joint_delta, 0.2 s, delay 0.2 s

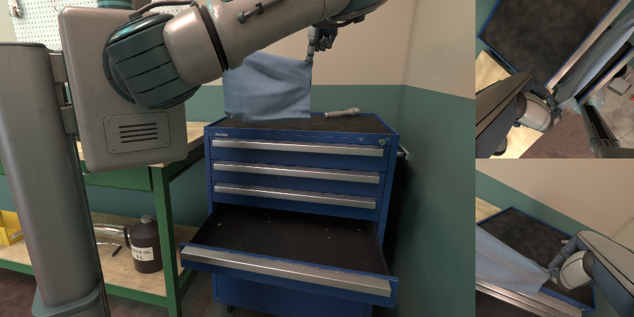R joints 112 20 90 73 -49 -69 35, 588 99 635, -11 25 -96, 74 67 9, 0, tips 11 42 121, 18 54 120, 7 33 70, -8 28 64, -17 31 56. L joints 168 -11 -31 90 58 -120 48, 400 277 683, -60 -46 -66, -52 -40 75, 0, tips 16 -44 120, 17 -58 122, 7 -33 70, -8 -29 64, -17 -31 56. Torso joints 834. Camera -15 -597 606, 43 85 -30, 89 -46 -2

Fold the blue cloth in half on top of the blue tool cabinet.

Rt506515494i502487496m500500499r500500498l500500502 Lt503477487i504529487m500500500r500500499l501500501
